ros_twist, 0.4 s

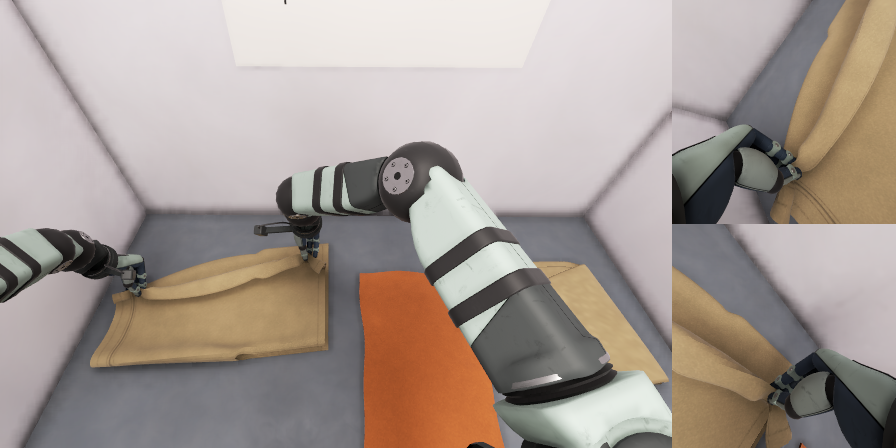R 585 -88 894, -30 9 -95, 90 -30 -31, 0, tips 12 32 104, 18 42 106, 4 43 105, -10 39 103. L 612 285 878, -29 10 -95, -90 30 30, 0, tips 14 -32 104, 18 -43 106, 4 -41 104, -11 -38 102. Base. Head -17 49. Camera 132 -22 1523, 63 -20 -75, -29 -96 0

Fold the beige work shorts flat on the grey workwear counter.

right_twist: {linear: {x: 0.049, y: -0.012, z: -0.069}, angular: {x: 0.03, y: 0.12, z: 0.01}}
right_gripper: {position: 0.000}
right_thumb: {thumb_x: 0.000, thumb_y: 0.000, thumb_z: 0.000}
right_index: {index_x: 0.000, index_y: 0.000, index_z: 0.000}
right_middle: {middle_x: 0.000, middle_y: 0.000, middle_z: 0.000}
right_ring: {ring_x: 0.000, ring_y: 0.000, ring_z: 0.000}
left_twist: {linear: {x: 0.025, y: -0.008, z: -0.039}, angular: {x: 0.02, y: 0.12, z: 0.00}}
left_gripper: {position: 0.000}
left_thumb: {thumb_x: 0.000, thumb_y: 0.000, thumb_z: 0.000}
left_index: {index_x: 0.000, index_y: 0.000, index_z: 0.000}
left_middle: {middle_x: 0.000, middle_y: 0.000, middle_z: 0.000}
left_ring: {ring_x: 0.000, ring_y: 0.000, ring_z: 0.000}
cmd_vel: {linear: {x: 0.000, y: 0.000}, angular: {z: 0.000}}
head: {pan: 0.00, tilt: 0.00}
